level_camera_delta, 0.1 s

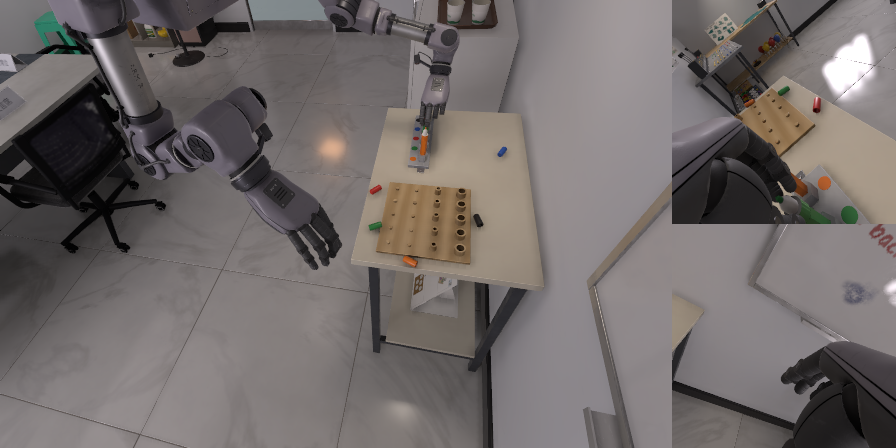R -103 492 384, 0 100 0, 87 0 -49, 96, tips 15 -12 123, 26 105 124, 5 106 125, -16 106 122, -40 102 103. L 225 718 1009, -1 100 1, 35 -1 94, 20, tips 15 -30 125, 22 -65 125, 5 -65 125, -11 -40 63, -27 -38 56. Base. Camera 849, -8 77 63, 100 10 0

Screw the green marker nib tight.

R500500500500500500500 L498499499499439499499t500500500i500501500m500501500r500500502l500501503 B500500500
